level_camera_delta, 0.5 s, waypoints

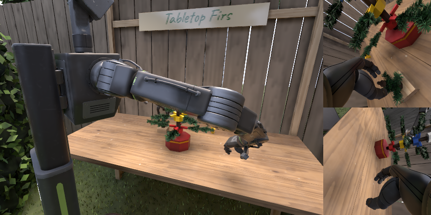R 333 430 701, 38 87 32, -64 0 77, 46, tips 13 10 104, 20 68 105, 6 68 105, -8 34 55, -18 33 50. L 11 411 1183, 9 97 24, -94 0 35, 36, tips 13 -15 105, 20 -64 105, 5 -63 105, -9 -34 56, -18 -33 50. Base. Camera 541, 0 29 96, 100 0 0

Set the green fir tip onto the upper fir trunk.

R500500500500500500501t500500500i500500500m500500500r500500500l500500500 L502525506500500500501t500500500r500500500l500500500 B500500500
